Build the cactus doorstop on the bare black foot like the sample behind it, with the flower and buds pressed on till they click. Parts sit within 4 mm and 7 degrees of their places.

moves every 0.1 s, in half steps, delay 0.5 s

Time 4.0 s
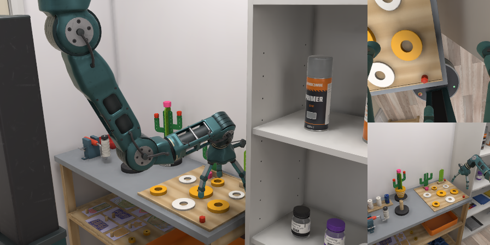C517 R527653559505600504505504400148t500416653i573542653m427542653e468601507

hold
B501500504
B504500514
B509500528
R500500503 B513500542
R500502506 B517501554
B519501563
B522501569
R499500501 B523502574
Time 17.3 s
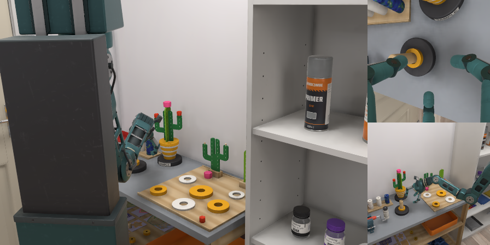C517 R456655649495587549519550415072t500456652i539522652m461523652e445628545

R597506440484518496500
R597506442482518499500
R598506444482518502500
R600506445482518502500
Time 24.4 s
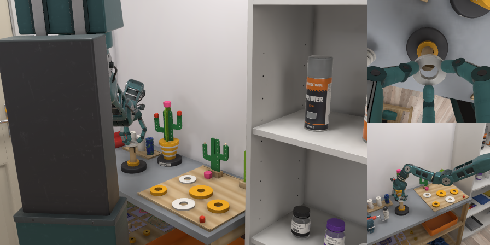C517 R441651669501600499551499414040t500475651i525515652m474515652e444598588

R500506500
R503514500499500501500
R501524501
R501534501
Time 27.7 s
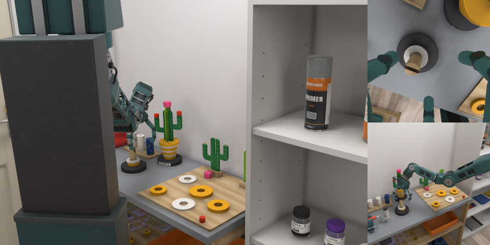C517 R450651666503600509564505423097t500443652i549528653m451528652e448602584

R528524425513470480500
R524524424513470480500
R518524421512470478500
R514524420509472476500
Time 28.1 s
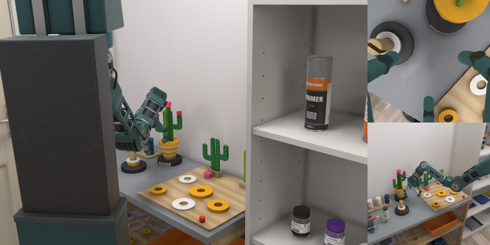C517 R463652654507597524581508442097t500443652i549528653m451528652e454614571

R512524419507472474500
R509526416507474474500
R507528413506474473500
R505532418505476472500
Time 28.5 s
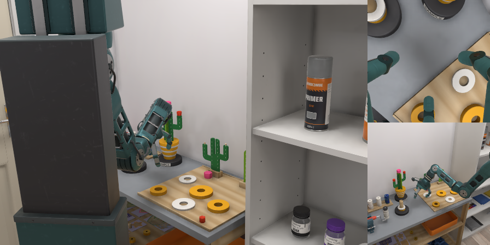C517 R469657638514592536593501462097t500443652i549528653m451528652e453623555

R505534442503482479500
R503534470502490486500
R501522490500494492500
hold
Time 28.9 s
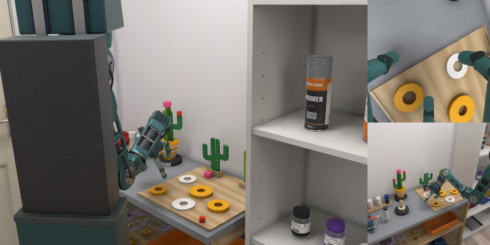C517 R472662620523586546597485481097t500443652i549528653m451528652e448630537

hold
hold
R500510500t500503500i498499500m503498500
R501522499t500508500i493496500m508496500
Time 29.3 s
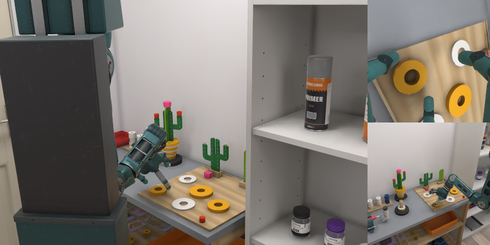C517 R473668610529581551595471492097t500443652i549528653m451528652e441632524

R501528499500502500500t500512500i490494500m511494500
R500526500t500512500i490494500m511494500
Rt500510500i490494500m509495500
Rt500503499i495497499m505497499
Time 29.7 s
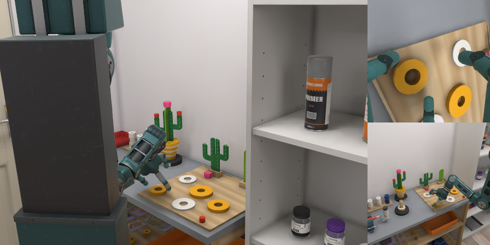C517 R473669610529581551595470493097t500443652i549528653m451528652e441632523

R500500500t500506499i492495498m509495498
Rt500510498i489494497m514492497
Rt500511498
R500500500t500514498i491495498m516491497
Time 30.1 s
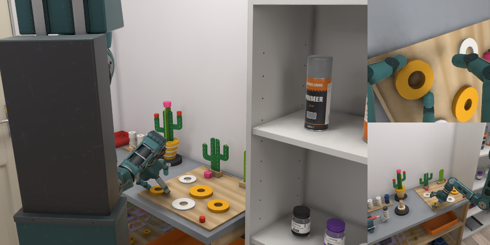C517 R473674610529581551595470492073t500455652i540523653m461522652e441632522

Rt500514497
hold
Rt500512497i499500500m515491496
Rt500510498i502501501m514492497
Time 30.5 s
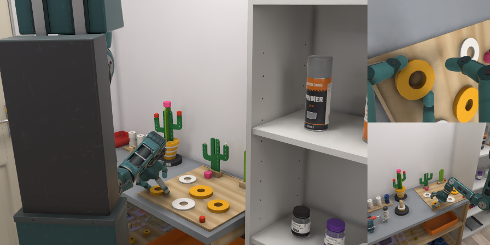C517 R473674610529581551595470492063t500456652i530517650m463521652e440632522

R500496500t500509498i504502501m512493497
R499480501t500508499m511494498
R497458506i504502501
R489436520t500509498i501501500m512493497
R482422538t500511498i499499500m513492497
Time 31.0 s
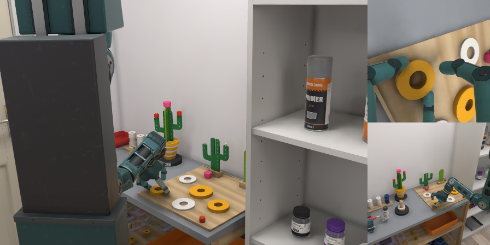C517 R473674610529581551595470492058t500458652i523513649m463522653e440632522

R473426559i497498499m514492496
R465438574t500512497m515491496
R459452582
R457460588t500511498m513492497
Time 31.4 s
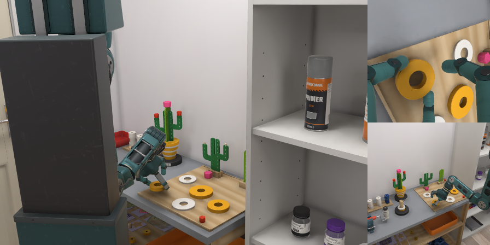C517 R472668610529581551595470492061t500457653i527516650m463521653e441632523

R455468589t500510498i501501500
R455472589m512493497
R455474592i502501501
R455478592
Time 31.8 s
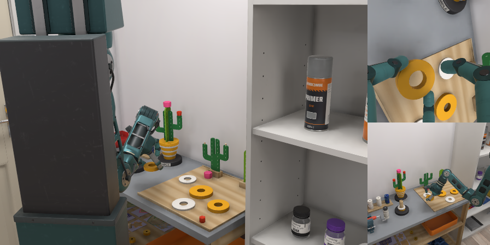C517 R466654624530581551595470492059t500457652i525514650m463521652e445631535

R455484592i500500501m513492497
R454490591i499499500
R457502585
R463514575
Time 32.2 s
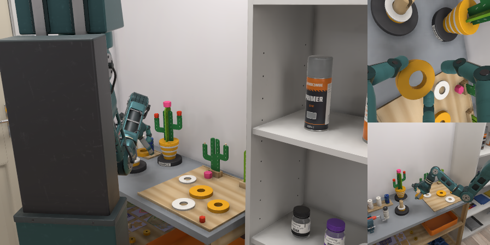C517 R457647643530581551595470492060t500457652i526515650m463521652e446626552

R476526549
R490532523t500509498i501501500m512493497
R497524506
hold
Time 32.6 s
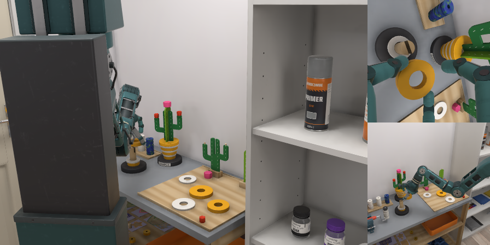C517 R447644662530581551595470492060t500457652i526515650m463521652e443617568

hold
Rt500510498i499500500m513492497
R501502501t500511498i498499499
R503512500501498501500m514492497
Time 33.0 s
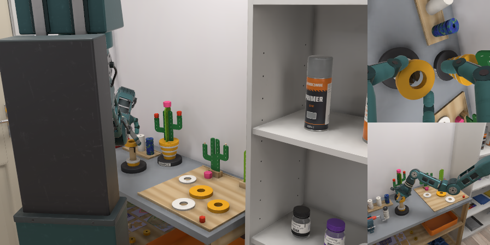C517 R442650672530581551595470492060t500457652i526515650m463521652e440611576

R503524500
R501542499m513492497
R500552500t500510498i501500500
R500560500
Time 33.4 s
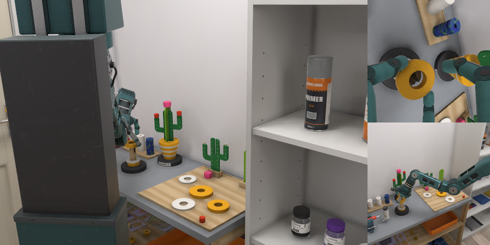C517 R442650672530581551595470492061t500457652i526515650m463521652e440611576

R500556500
R500534497
hold
R500500500
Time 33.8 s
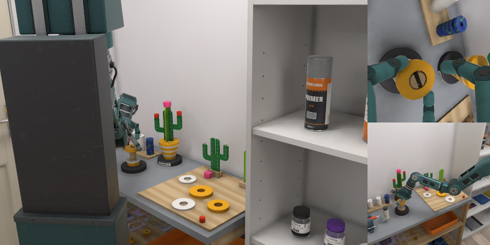C517 R443657672529581552595471492059t500457652i525514649m463521652e441612575

R500500500
Rt500508498i499500500m511494498
Rt500503500m504498500
Rt500499500i501500500m499500500
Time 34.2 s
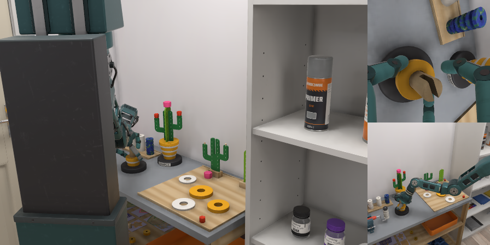C517 R443666672529581552595471492060t500457652i526515650m463521652e441612574

Rt500499500i502501500m499501500
Rt500498500i503502500m498501500
Rt500498500i503502500m498501500
Rt500494500i507504501m495503500
Rt500493500i514508502m494503500
Rt500496500i513508502m496502500
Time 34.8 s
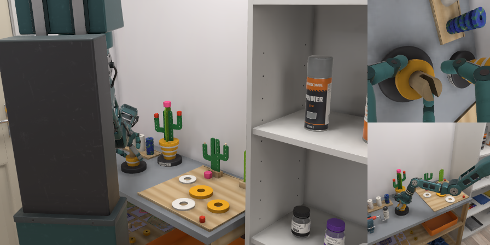C517 R443666671529581552595471493062t500456653i525515650m462522653e441612574

Ri510506502m499501500
R500496500t500501500i505503501
R500478500
R500454500
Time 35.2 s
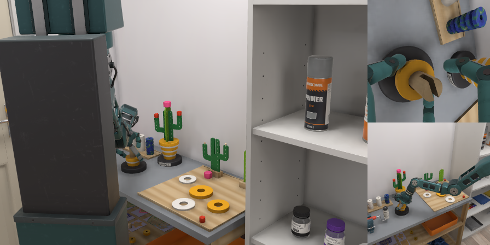C517 R443666672529581552595471493071t500452653i530518650m459524653e441612574

R504430496496504502500
R514418488490508505500
R534430472488510508500
R555452455485512510500
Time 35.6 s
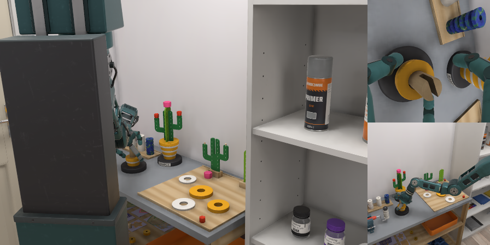C517 R443665671529581552595471493084t500449653i542524652m456525653e441612574

R574484443479516514500
R588508440478518515500
R595526441478518515500
R594534445477518516500
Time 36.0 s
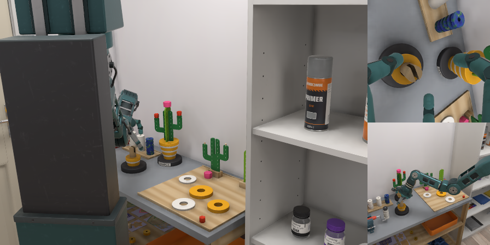C517 R444651669528583547596473490084t500449653i543525652m456525653e441611576

R591538448478518518500
R594540448480518519500
R591542446480518519500
R590542444480518519500
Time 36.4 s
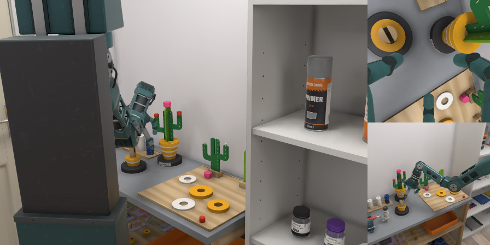C517 R461649657524592532597481483084t500449653i543525652m456525653e449612574

R583542440484516518500
R574546441487516518500
R549548456491512513500
R525542476495506506500
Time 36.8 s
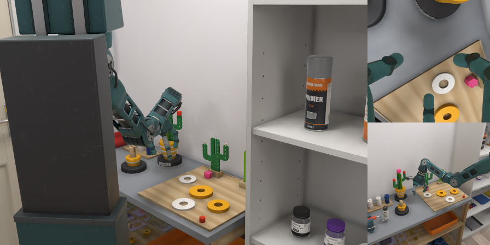C517 R481657645514598514596490472084t500449653i543525652m456525653e461610573

R507526490
R500508497499502499500
R499500501
hold
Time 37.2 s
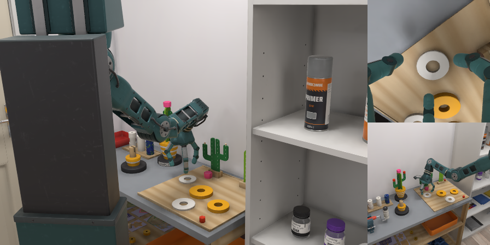C517 R497667633501600502592499462084t500449653i543525652m456525653e474606571

hold
R500500500
hold
R500506500t500505500i496498500m504498500
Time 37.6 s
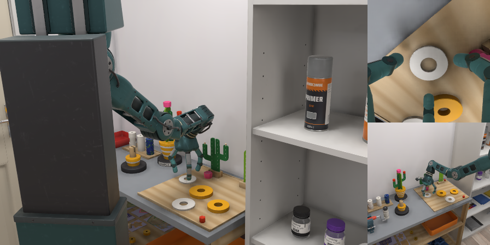C517 R498671631500600500592500460084t500449653i543525652m456525653e476604570

R499516501
R499524501t500505500i496498500m504497500
R499526501501498501500t500505500i496498500m504497500
R500520500t500505500i496498500m504497500
Rt500505500i496498500m505497500
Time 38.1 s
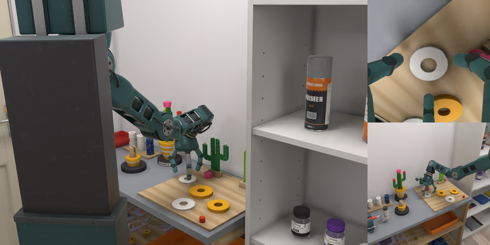C517 R499671631500600500592500460084t500449653i543525652m456525653e476604571

R500502500t500505500i496498500m505497500
Rt500506500i496497500m505497500
Rt500506500i496497500m505497500
Rt500503499i496498499m504498499
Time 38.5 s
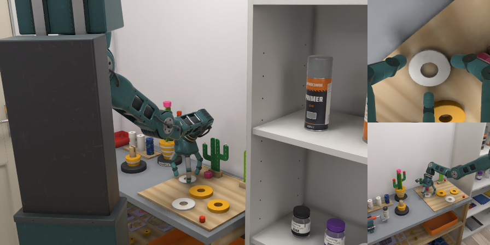C517 R498676631500600500592500460074t500455653i539522652m460523653e477603572

Rt500505498i493496498m508496498
Ri493496498
Rt500506499i492496499m508495498
Rt500505500i493496499m507496499
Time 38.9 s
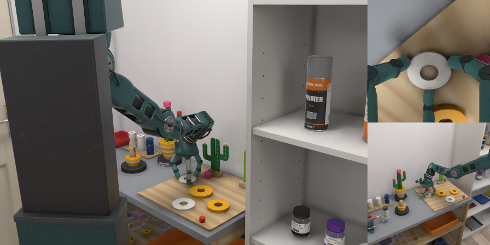C517 R498677631500600500592500460064t500461653i535520653m465520653e477602572

Rt500505499i492495498m508495498
Rt500505499i491495498m509495498
Rt500506498i490494497m510494497
Ri489493497m511493497
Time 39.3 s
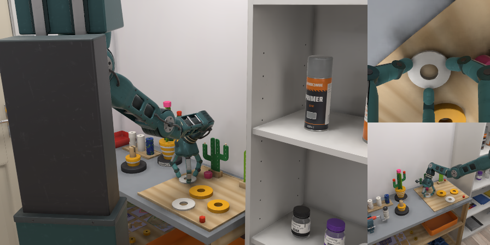C517 R498676631500600501592500460054t500465651i531518651m469518652e477602572

Rt500507498i488493496m512493496
Rt500508498i487493496m513493496
hold
R496496502500502500500
R489478503500506500500
R468462511500510500500
R437456524500516500500
R416454534500522500500
R408454540500526500500
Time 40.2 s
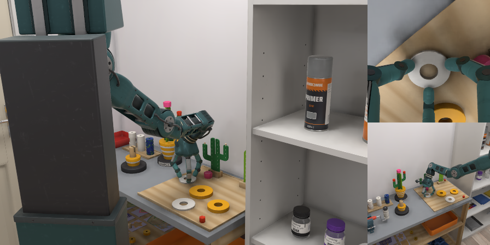C517 R498676631500600501592500460052t500468652i531518652m470518652e477602572

R408452546500526500500
R413450550500526500500
R417450554501528501500
R417450557501528501500
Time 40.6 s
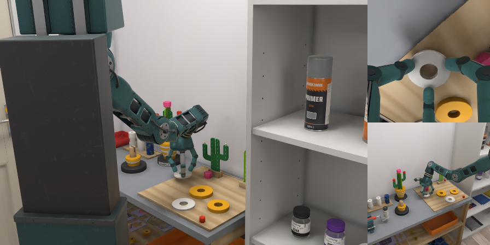C517 R492670634500600501589500454052t500468652i531518652m470518652e471608570

R417452560500528500500
R418458563500526500500
R419472567500526500500
R422488570500524500500
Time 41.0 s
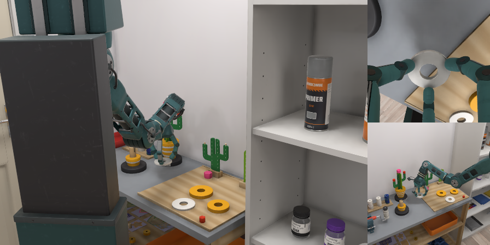C517 R472660643501600500578500438052t500468652i531518652m470518652e461611571

R436506561501520501500
R459524538501514501500
R481526518501508499500
R496514504501504499500
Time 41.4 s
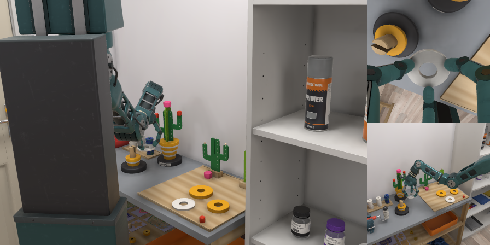C517 R455650656500600500564500423051t500467652i530517652m471517652e452607579

hold
hold
hold
R501510499
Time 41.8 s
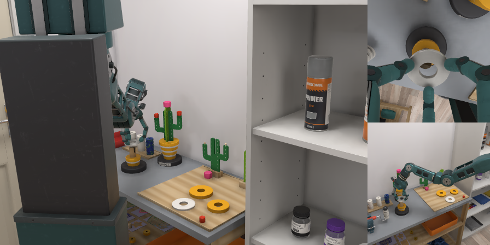C517 R441650668500600500552500414051t500467652i530517652m471517652e445599587

R501520499
R501532499
R501540499501498501500
R500546500
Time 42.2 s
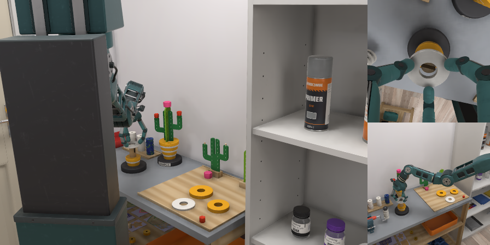C517 R441652668501600500550500414051t500467652i530517652m471517652e444599587

R500544500
R500526500
hold
hold
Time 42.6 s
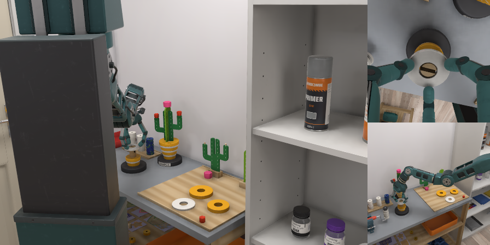C517 R441656668501600500550500414051t500467652i530517652m471517652e444599587

Rt500508497
R500502500t500499499i497498499m502499499
Rt500483501i513507501m486508501
Rt500471501i524514501m475515501
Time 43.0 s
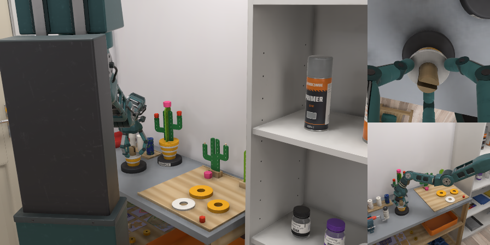C517 R441664668500600501551501414051t500467652i530517652m471517652e444599587

Rt500472501i525514501m472516501
Rm482510499
Rt500494499i507504499m493504499
hold
R500496500
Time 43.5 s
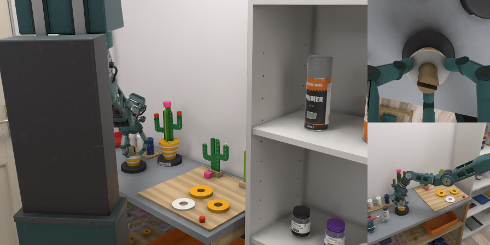C517 R441664668500600501551501414054t500464652i531518652m471517652e444599587

R500476500
R501456499500502500500
R510446490501506501500
R522450477504508504500
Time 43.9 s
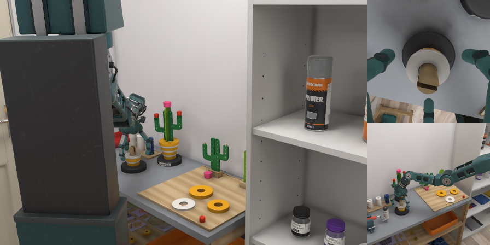C517 R441664668500600501551501414110t500436653i554531653m445532653e444599587

R545462452509512505500
R565474430510518507500
R577486416512520508500
R579492415512520508500
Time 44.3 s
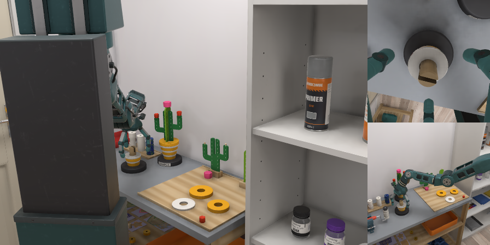C517 R441660668500600501551501414111t500436652i555532653m445532653e444600586

R577498414513520507500
R579500415514522505500
R580504413514522505500
R579504415514522505500
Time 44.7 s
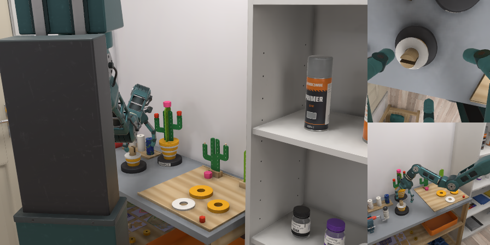C517 R449651659497600507542508410111t500436652i555532653m445532653e448611576

R579506415516522504500
R577506414516522504500
R576508415516522501500
R577510416516522501500
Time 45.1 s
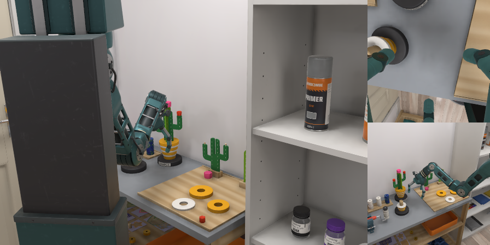C517 R466650641494598519528520406111t500436652i555532653m445532653e453622557

R576510418514522499500
R576512415515522498500
R576516415515522498500
R576518415515522498500
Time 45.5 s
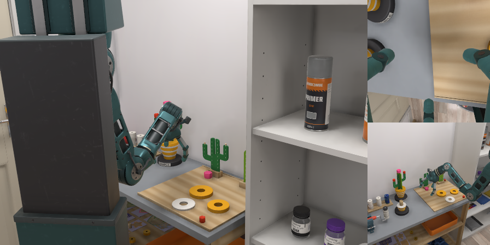C517 R483651623494595531511532406111t500436652i555532653m445532653e453629539

R575522416514522497500
R575526419513520495500
R571538424513520495500
R562548432513520495500
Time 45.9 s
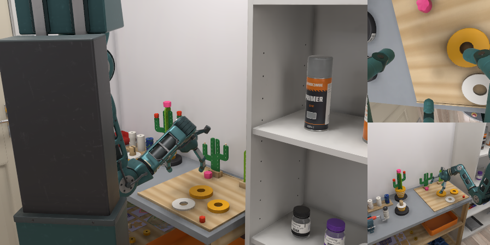C517 R499653606500590543496543410111t500436652i555532653m445532653e449631527

R539552455508516497500
R519546477506510497500
R505530491
R501512499
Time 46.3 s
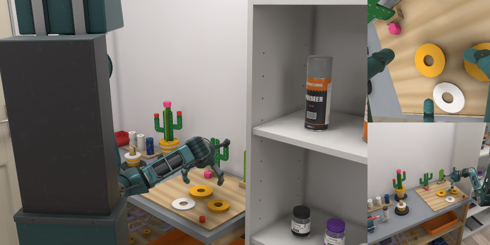C517 R516657588509584553483553417111t500436652i555532653m445532653e447632522

hold
hold
R500510500t500505500i498499500m502499500
R500520500t500510500i493496500m507496500
